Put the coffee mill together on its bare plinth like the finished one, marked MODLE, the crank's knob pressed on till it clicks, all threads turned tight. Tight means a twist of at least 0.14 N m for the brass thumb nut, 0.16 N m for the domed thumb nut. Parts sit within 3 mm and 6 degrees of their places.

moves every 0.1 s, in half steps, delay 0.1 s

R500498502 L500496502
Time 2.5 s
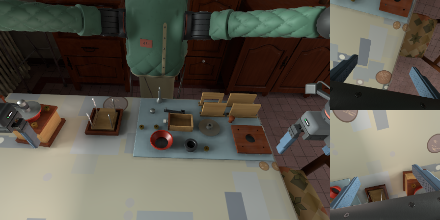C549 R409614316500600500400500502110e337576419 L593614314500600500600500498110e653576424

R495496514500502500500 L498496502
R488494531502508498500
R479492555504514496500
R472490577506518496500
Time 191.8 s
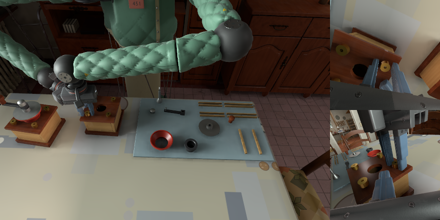C549 R426654386582519446446499416000e286585473 L429656376500600500403500476028e553577385

R498520502 L500496500500390500500e496508500
Re503504490 L502500502500392500500
L502496502500392500500
R498518502 L502498502500390500500e494512500
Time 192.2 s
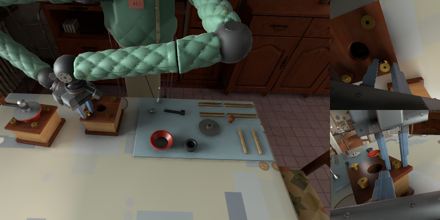C549 R426654386582519446446499416000e286585473 L429656376500600500451500413028e553578385

L500496502500390500500
L500498502500390500500e494510500
L502500502500390500500
L502498502500392500500e494508500
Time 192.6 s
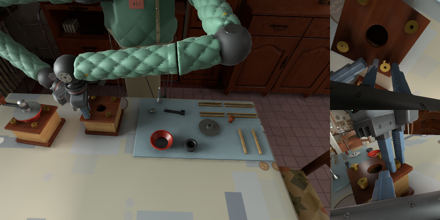C549 R426654386582519446446500416000e286586473 L429656376500600500533500405028e553580385

L502498502500390500500
L500496502500392500500
L502498502500392500500e494512500
L502498500500390500500
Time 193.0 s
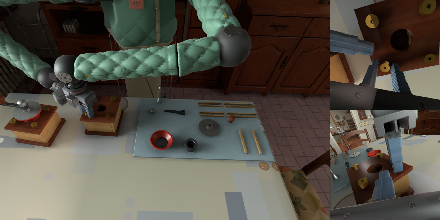C549 R426654386582519446446500416000e286586473 L429656376500600500591500459028e553582385

L502498502500390500500
L500496502500390500500e494512500
Re503496486 L500498502500394500500
L500498502500390500500
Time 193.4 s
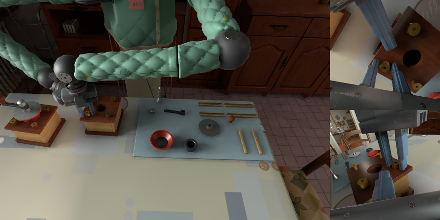C549 R426654386582519446446500416000e286587474 L429656376500600500592500539028e554584385

L502498502500392500500
L502500502500398500500
L502496502498436500500
L500498502498476500500
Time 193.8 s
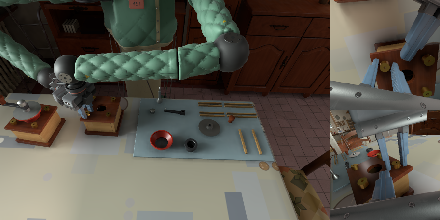C549 R426654386582519446446500416000e286586473 L429656376500600501535499594028e554587386

hold
hold
L502496502500546500481
L502496502500592500500e492486498
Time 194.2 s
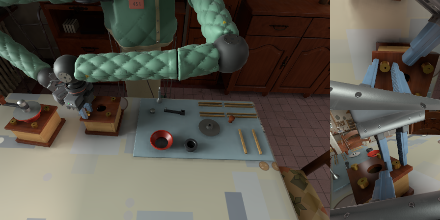C549 R426654386582519446446500416000e286586473 L429656376500600500525500597028e554588386

L502498502500608500500
L502498502500608500500
L502498502500610500500e492488498
Re501498490 L502498502500610500500
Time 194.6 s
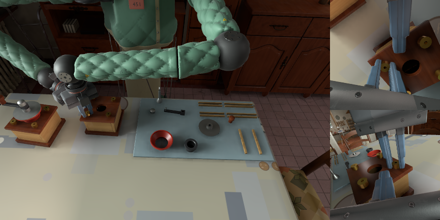C549 R426654386582519446446500416000e286586473 L429656376500600500585500553018e554585386

L502498502500610500500
L502498502500610500500
L502498502500608500500
L502498502500608500500e494496500
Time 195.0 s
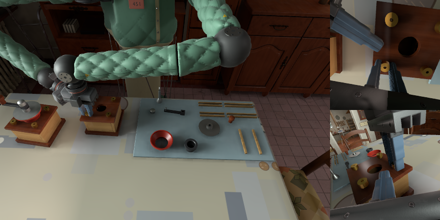C549 R426654386582519446446500416000e286586473 L429656376500600500596500473018e553582385

Re501498490 L502498502500610500500
L502498502500612500500e488490497
R498520504e502510496 L500498502500612500500
Re501488482 L500498502500610500500
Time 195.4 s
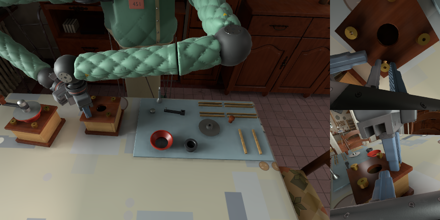C549 R426654386582519446446499416000e286587474 L429656376500600500546500411018e553580385

R496518502 L502498502500608500500
R498518502 L502498502500610500500
L502498502500610500500
L502498502500608500500e494500500
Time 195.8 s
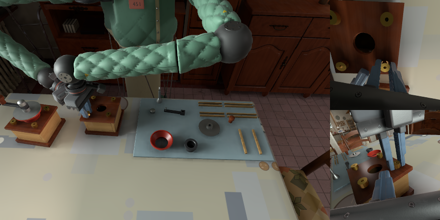C549 R426654386582519446446500416000e286586473 L429656376500600500465500406018e553578385

Re500500492 L502498502500610500500
L502498502500610500500e492494498
Re502508496 L500498502500608500500
L500498502500608500500
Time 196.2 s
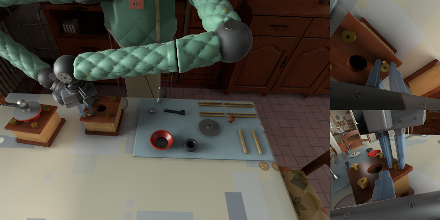C549 R426654386582519446446499416000e286587474 L429656376500600500407500462018e552577385

L502498502500608500500
L502498502500608502500
L502498502500610502500e496504500
L502498502500610500500
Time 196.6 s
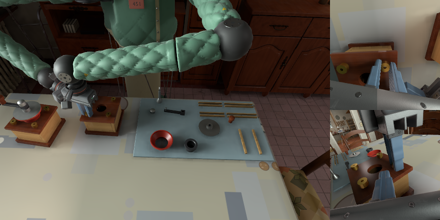C549 R426654386582519446446500416000e286586473 L429656376500600500409500542018e552576385

R498520502 L502498502500610500500e494496498
L502498502500604502500
L502498502500566500500
R498518502 L502498502500522500500
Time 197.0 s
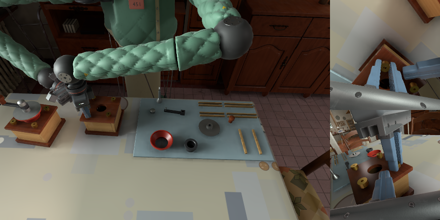C549 R426655386582519446446499416000e286586473 L429656376500600500468500595018e552575385

hold
hold
L502498502500454500510
L502498502500408500500e496504500
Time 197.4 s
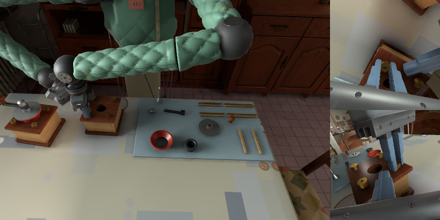C549 R426655386582519446446500416000e286586473 L429656376500600500477500597018e552575385

L502498502500392500500
L502498502500390500500
R498518504 L502498502500390500500e496510500
Re500502494 L500498502500392500500
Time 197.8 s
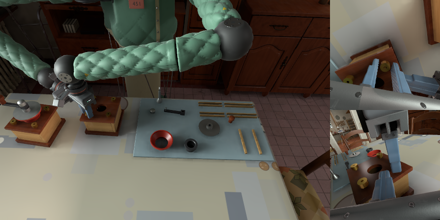C549 R426655386582519446446499416000e286586473 L429656376500600500417500556028e553576385

L500498502500390500500e494506500
Re502506494 L500498502500388500500
L502496500500392500500e496506500
L502500502500390500500
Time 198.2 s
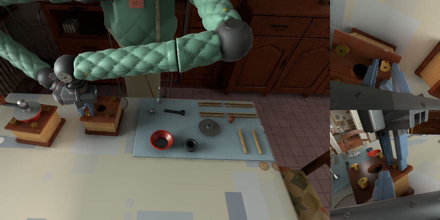C549 R426655386582519446446500416000e286585473 L429656376500600500403500477028e553577385

R498520502 L500494500500390500500e494508500
L502498502500390500500
L502498502500390500500e494510500
Re500506496 L500498502500390500500
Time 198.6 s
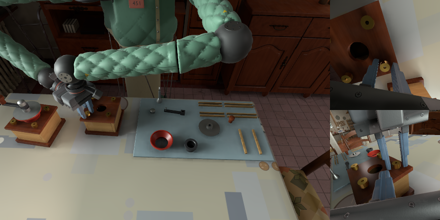C549 R426655386582519446446499416000e286585472 L429656376500600500451500413028e553578385

L500498502500390500500e494510500
L502498502500388500500
R496518502 L502496502500390500500e496510500
L502500502500390500500
